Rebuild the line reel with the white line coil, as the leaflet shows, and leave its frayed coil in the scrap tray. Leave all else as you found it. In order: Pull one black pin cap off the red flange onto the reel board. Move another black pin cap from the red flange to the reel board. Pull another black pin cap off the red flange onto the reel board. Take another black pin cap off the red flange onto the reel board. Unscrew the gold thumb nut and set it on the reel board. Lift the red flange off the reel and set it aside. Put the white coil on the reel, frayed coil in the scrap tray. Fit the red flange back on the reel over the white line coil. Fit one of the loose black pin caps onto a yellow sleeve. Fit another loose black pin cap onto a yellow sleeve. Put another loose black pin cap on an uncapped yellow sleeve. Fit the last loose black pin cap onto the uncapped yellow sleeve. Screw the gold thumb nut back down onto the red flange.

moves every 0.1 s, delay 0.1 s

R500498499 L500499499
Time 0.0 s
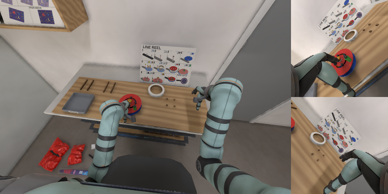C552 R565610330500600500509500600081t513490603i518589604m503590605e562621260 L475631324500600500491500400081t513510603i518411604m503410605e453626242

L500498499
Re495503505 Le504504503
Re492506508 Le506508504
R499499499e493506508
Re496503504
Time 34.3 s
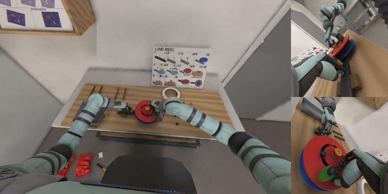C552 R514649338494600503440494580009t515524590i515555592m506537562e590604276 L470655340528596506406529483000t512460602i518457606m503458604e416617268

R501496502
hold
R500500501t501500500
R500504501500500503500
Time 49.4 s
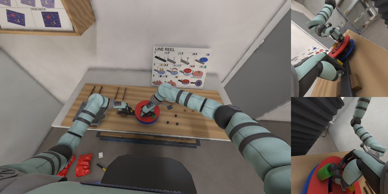C552 R502648328491600496410490458003t515527591i515550591m506537556e577589295 L470655340528596506406529483000t512460602i518457606m504458604e416617267

R500499500
hold
R500500501
hold
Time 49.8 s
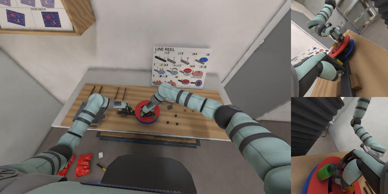C552 R502648327491600496410490458004t515527591i515550591m506537556e577589295 L470655340528596506406529483000t512460602i518457606m504458604e416617267

R500498501500500499500
R500496501501500497500
R500494501501500497500
R500492501
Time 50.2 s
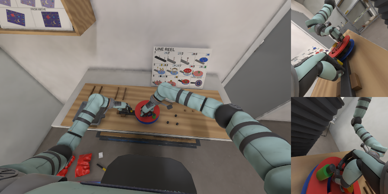C552 R502647327494600497410493458003t515527591i515550591m506537556e577588295 L470655340528596506406529483000t512460602i518457606m504458604e416617267

R500487501
R500479501500501500500
R507475503500507500500
R519476507500518501500e534485496
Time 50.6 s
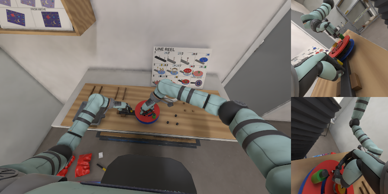C552 R502640327494600498409494460003t515527591i515550591m506537556e579585297 L470655340528596506406529483000t512460602i518457606m504458604e416617267

R532482511499524502500
R543491513499524502500t500503498i501497499
R548498515499524502500
R549501515499525502500t500504498i501496499m500501499
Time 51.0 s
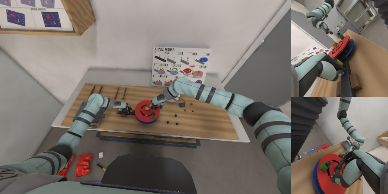C552 R518633332492600500401492494003t515528590i515550591m506537556e597580292 L470655340528596506406529483000t512460602i518457606m504458604e416617267

R543510513500522501500m500501498
R534526511500516501500
R521537508500511501500m500500498
R508542504t500503499i500497499m500500499
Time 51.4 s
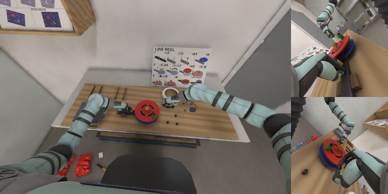C552 R535641337490599503403489523003t515528590i516549591m506538554e609581282 L470655340528596506406529483000t512460602i518457606m504458604e416617267

R501541502
R499535501t500504499i500496498
R499527500
R499520500i501495498m500500499
